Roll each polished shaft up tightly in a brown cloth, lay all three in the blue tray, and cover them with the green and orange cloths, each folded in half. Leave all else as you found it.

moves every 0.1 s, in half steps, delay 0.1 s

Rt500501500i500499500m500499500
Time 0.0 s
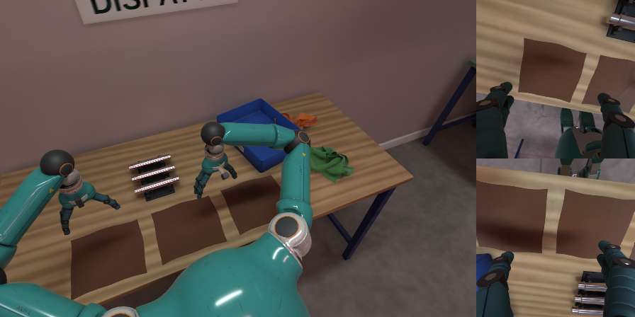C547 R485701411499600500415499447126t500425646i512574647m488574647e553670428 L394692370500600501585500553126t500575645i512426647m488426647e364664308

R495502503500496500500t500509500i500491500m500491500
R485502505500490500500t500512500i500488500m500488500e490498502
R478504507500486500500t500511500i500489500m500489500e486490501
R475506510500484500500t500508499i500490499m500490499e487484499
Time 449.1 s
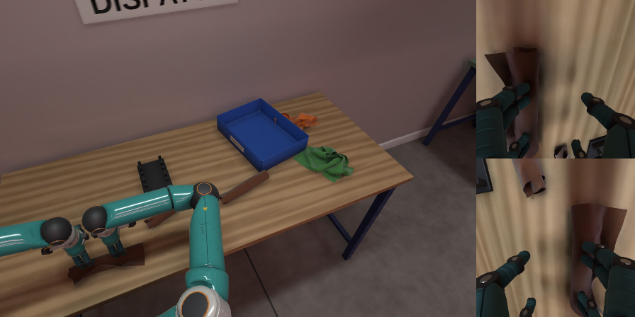C547 R400729374488596527537529412080t500451645i512548647m488548647e478681380 L377730364488595527463470588079t500549645i512452647m488452647e324654309

R492502515504500501500m500501500 L494500513
R494504513 L494502513
R495504514 L494502513502500501500
R495504512 L495502512i500499500
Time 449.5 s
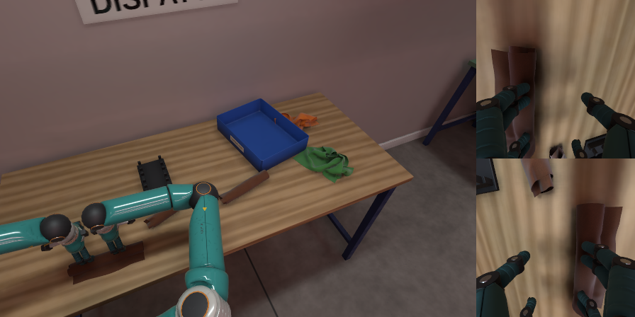C547 R399729377488595528537531412079t500451645i512548647m488547647e477681380 L376730367488595528463469587079t500549645i512453647m488452647e324655309

R496504510 L496502510502500501500
R496504507503500503500 L496500507
R496504507 L496500507e503494500
R499502504
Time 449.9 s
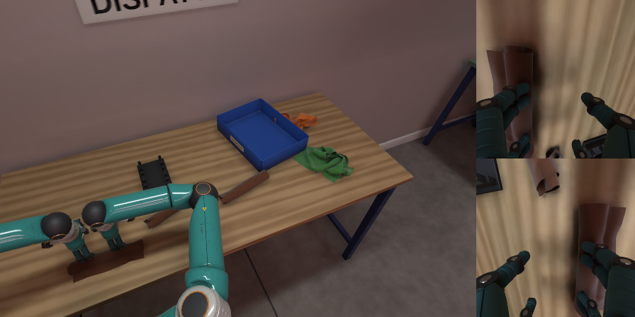C547 R398729379487595529537532413079t500451645i512548647m488547647e477681380 L375730369487595529463468587079t500549645i512452647m488452647e324655309

Rm500502500
L500502500
hold
hold
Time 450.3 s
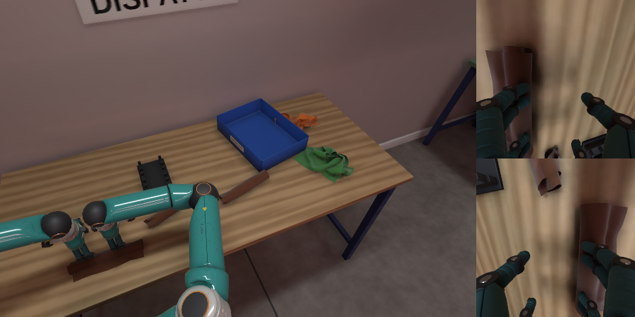C547 R398730379487595529537532413079t500451645i512548647m488548647e478681380 L375731369487595529463468587079t500549645i512452647m488452647e324654309

R500494500501498498500 L500494500
R499488502 L500488497500498500500
R497486500500498500500 L500486497
R498490496m500499500 L501488496500498500500
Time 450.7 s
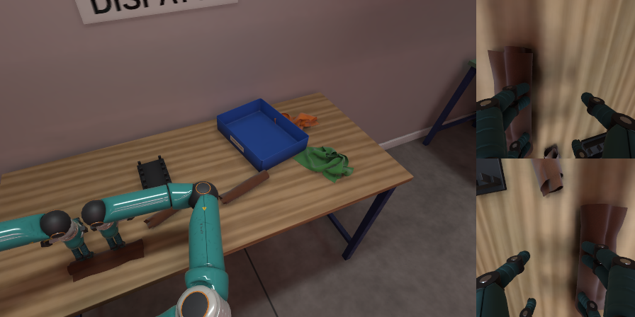C547 R398728379487595530538532413080t500451645i512548647m488549647e477680380 L375729369487595529462468587079t500549645i512452647m488452647e324654309

R504492490497498500500 L504492490498498499500
R508494485496498499500 L507494483
R509498481497500497500 L509498481496500499500
R509500478497500497500 L509500481496500499500
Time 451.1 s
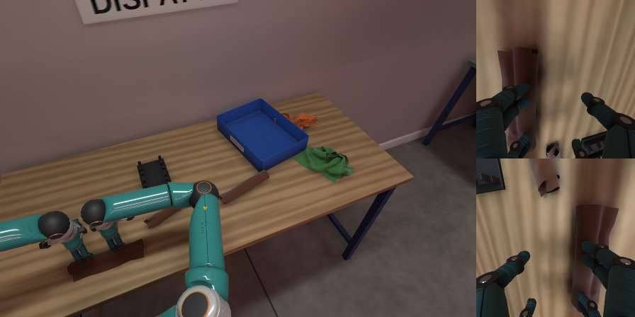C547 R399727376488595528539530413080t500451645i512548647m488548647e478679380 L376727366488595527461470587079t500549645i512452647m488452647e324652308

R509506478496500499500 L510506480497500497500
R510510480496500499500 L510510480497500497500
R509514484 L507516483
R506516487498500499500 L506518487497500500500
